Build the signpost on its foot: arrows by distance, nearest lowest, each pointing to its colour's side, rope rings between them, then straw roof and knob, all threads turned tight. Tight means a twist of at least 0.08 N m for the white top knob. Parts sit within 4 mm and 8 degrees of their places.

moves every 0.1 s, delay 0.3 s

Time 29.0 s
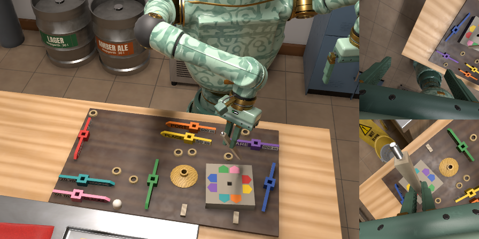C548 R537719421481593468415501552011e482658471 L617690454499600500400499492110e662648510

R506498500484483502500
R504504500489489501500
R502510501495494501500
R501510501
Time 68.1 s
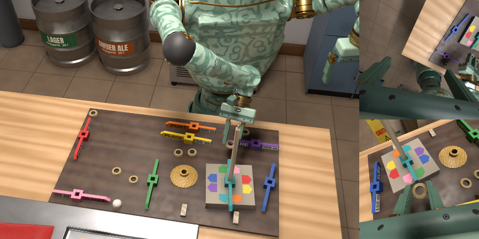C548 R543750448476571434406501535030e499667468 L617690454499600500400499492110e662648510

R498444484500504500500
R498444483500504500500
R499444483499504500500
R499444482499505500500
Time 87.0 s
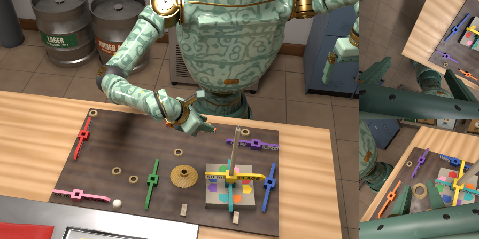C548 R525724446563570532545501411032e446713483 L617690454499600500400499492110e662648510

R521452474
R524460471
R525477470
R524494472
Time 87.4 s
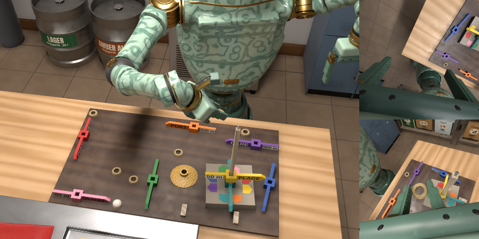C548 R534699434563570533545501411032e462693470 L617690454500600499400499491110e662648510

R516507481
R507513491
R501510497
hold
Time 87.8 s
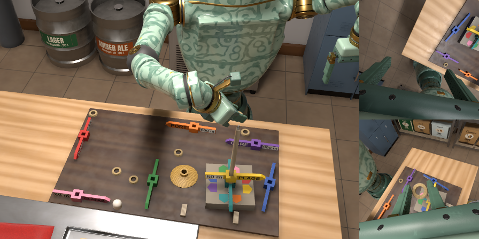C548 R543693424563570533546501411032e475682466 L617690454499600499400499491110e662648510

R500500501
hold
hold
R499503501
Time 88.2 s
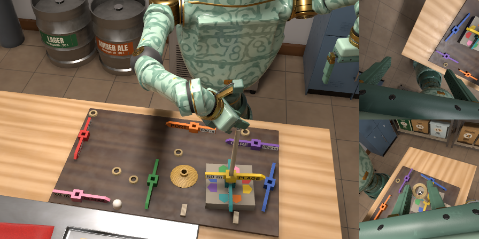C548 R543696423563570532545501411032e478683466 L617690454499600500400499492110e662648510

R499506501
R500508502
R500509502
R500510501
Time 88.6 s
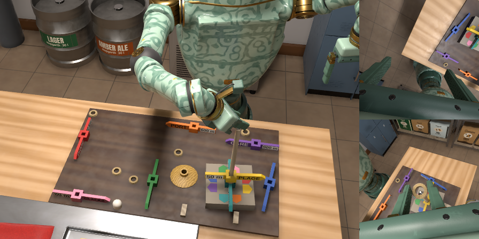C548 R543698423563570532545501411032e477684466 L617690454499600500400499491110e662648510

R500512500
R499514500
R499517501
R500526501
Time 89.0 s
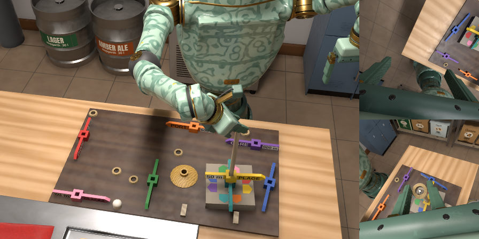C548 R543702423563570532545501411032e476687466 L617690454499600500400499491110e662648510

R500534501e498525502
R500538500
R500539500
R500540501
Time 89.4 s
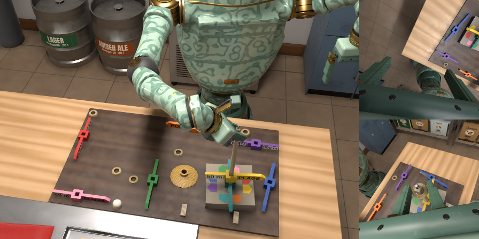C548 R543714423564570532545501411032e475695467 L617690454499600499400499491110e662648510

R500539501
R499539500
R499539500
R500539501
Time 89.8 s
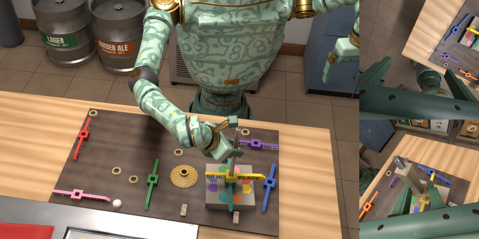C548 R544729423564570533545501411032e474703468 L617690454499600500400499492110e662648510

R500536501
R500528500
R500519500
R500512501
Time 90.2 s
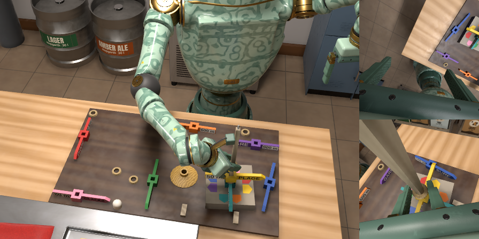C548 R543748423564570533545501411032e476713470 L617690454499600500400499491110e662648510

R500508501
R500504500
R500501500500500500512
hold
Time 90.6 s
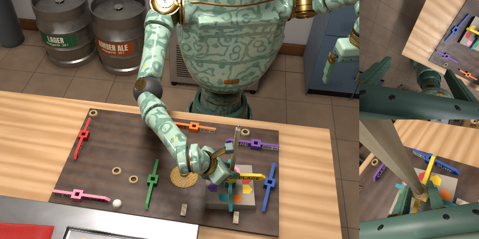C548 R543754423564570532545501411032e477715471 L617690454499600499400499491110e662648510

hold
hold
hold
hold
